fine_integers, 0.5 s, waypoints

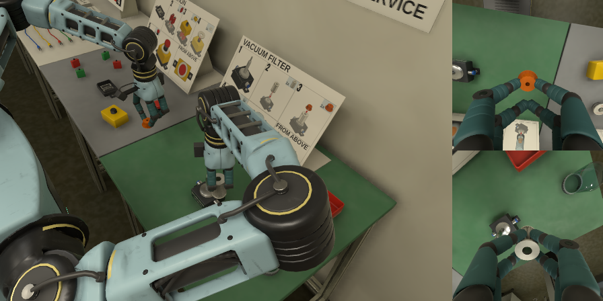R 433 -90 163, 0 -1 -100, -59 -81 1, 3, tips 19 -9 129, 19 11 129, -19 15 130, -19 -14 131. L 447 213 161, 0 0 -100, -5 100 0, 17, tips 18 16 130, 19 -17 131, -19 -5 127, -19 6 127. Base. Camera 105 -465 762, 48 52 -71, 75 -66 2
43320,-9049,16344,29794,-9672,5,349,1943,-878,12865,1857,1091,12934,-1857,1451,13000,-1857,-1438,13052,44660,21318,16110,-773,31373,10,1696,1846,1649,13035,1857,-1667,13067,-1857,-506,12674,-1857,556,12654,0,0,0

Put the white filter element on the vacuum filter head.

46209,-1366,15566,29864,-9704,52,0,1842,-270,12561,1857,-408,12236,-1857,-150,12300,-1857,367,12251,44607,21404,16162,-772,31371,-27,219,1790,-253,12235,2057,1333,11367,-1857,1110,11755,-1857,-1046,11753,-5,-15,-1
